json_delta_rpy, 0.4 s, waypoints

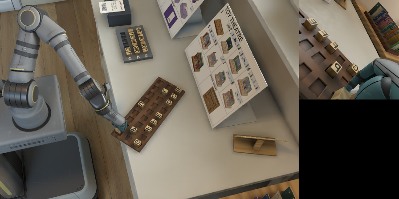R 379 -147 45, 0 1 -100, 65 -76 0, 9, tips 13 24 104, 13 54 105, 5 37 57. Base. Camera 290 -796 1255, 16 52 -84, 97 -26 3

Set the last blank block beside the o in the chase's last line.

{"arm": {"position": {"x": 18.3, "y": 60.1, "z": 21.9}, "rotation": {"roll": -2.5, "pitch": -0.2, "yaw": 7.0}, "grip": 0.00, "thumb": {"thumb_x": 0.7, "thumb_y": 10.1, "thumb_z": -2.6}, "index": {"index_x": 1.0, "index_y": -9.3, "index_z": -2.3}, "middle": {"middle_x": 0.0, "middle_y": 0.0, "middle_z": -2.9}}}
